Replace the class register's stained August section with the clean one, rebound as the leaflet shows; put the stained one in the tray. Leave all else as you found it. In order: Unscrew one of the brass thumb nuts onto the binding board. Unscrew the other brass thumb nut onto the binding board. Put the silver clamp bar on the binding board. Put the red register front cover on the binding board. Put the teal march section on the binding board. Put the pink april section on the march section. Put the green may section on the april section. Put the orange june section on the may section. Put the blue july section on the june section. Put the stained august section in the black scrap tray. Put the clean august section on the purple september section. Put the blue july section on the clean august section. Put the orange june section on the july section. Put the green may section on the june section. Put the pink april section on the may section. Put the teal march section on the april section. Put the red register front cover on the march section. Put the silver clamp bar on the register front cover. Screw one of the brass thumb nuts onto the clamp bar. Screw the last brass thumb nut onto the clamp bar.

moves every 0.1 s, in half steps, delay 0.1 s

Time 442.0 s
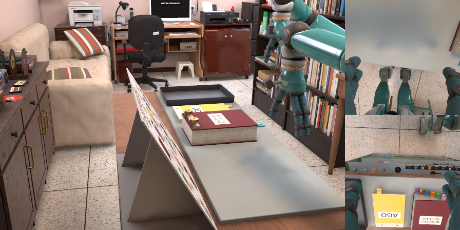C520 R596568573499600500526500403126t500425646i512574647m488574647e639537628 L580589484500600501474499596126t500575645i512426647m488426647e609541415

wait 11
L500498500
R500498500e496508498 Le497504500
Re493514498
Re492518497 Le497510500
Re492514497
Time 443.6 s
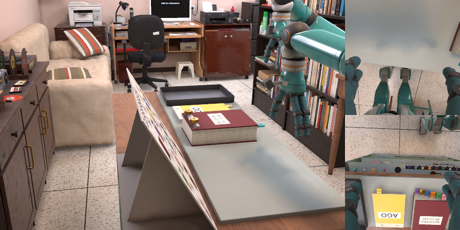C520 R596568573499600500526500403126t500425646i512574647m488574647e638538628 L580590484501600501474499596126t500575645i512426647m488426647e609542415

Re489518497 Le496512501
Re489520497 Le496512501
Re488522495 Le496516501
Re488520495
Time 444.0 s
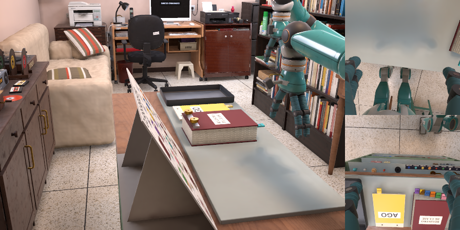C520 R596567573499600500526500403126t500425646i512574647m488574647e636542628 L580589484500600501474499596126t500575645i512426647m488426647e608544415

Re493512495 Le497510503
hold
Re503502497 Le497510503
hold
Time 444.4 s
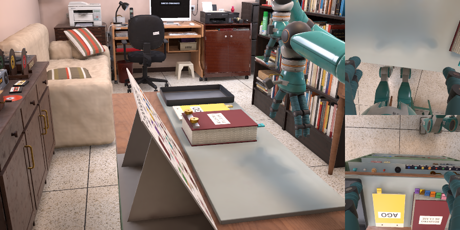C520 R596567574499600500526500403126t500425646i512574647m488574647e634545627 L580589484501600501474499596126t500575645i512426647m488426647e607547416

R500502500e503502497 L500504500e497512503
hold
R500502500
hold
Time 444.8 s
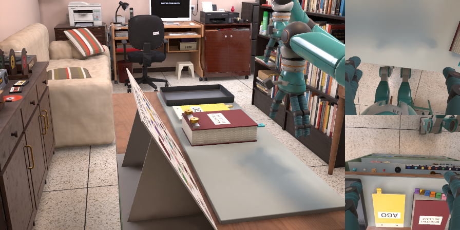C520 R596568573499600500526500403126t500425646i512574647m488574647e635545626 L580589484501600501474499596126t500575645i512426647m488426647e607549416

hold
hold
R500502500
R500502497497500500500
R502504493496500498500
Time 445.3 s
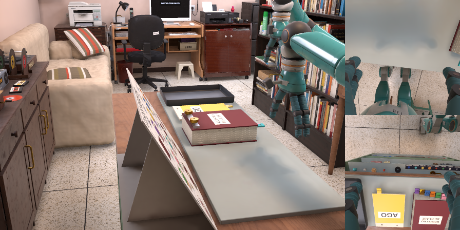C520 R596568573499600500526500403126t500425646i512574647m488574647e635545626 L580589484500600501474499596126t500575645i512426647m488426647e607548416

R502504490494500497500
R504504486492500497500
R502506482489500497500e499508501
R504508480488500495500e499510501
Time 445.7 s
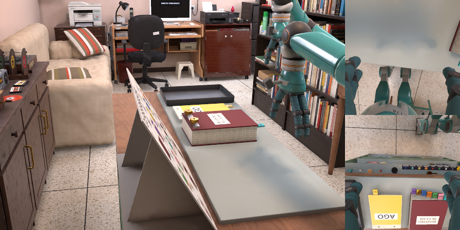C520 R596568572501600496526496404126t500425646i512574647m488574647e635545626 L580589484500600501474499597126t500575645i512426647m488426647e607548416

R505506476485500495500e499508501
R506506473485500495500e500508503
R507506469483502493500e500508503
R507506466479502492500e500510503
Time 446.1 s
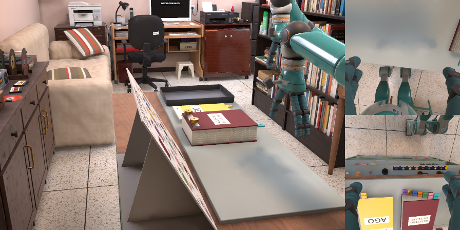C520 R597570566504599485526484405126t500425646i512574647m488574647e635547627 L580589484500600501474499597126t500575645i512426647m488426647e607549416

R508504464476502492500e501512504
R508502461477502489500e498512504
R511500458474504486500e498514504
R511496455471504486500e500512503
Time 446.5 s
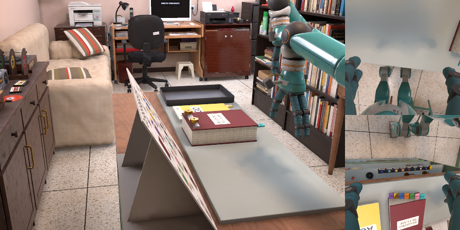C520 R599571557511594469523467408126t500425646i512574647m488574647e634549627 L580589484500600501474499597126t500575645i512426647m488426647e607549416

R510494454471506486500e498516504
R510490451470506484500e498514504
R508484449467508481500e497514503
R507480451466510480500e497516503
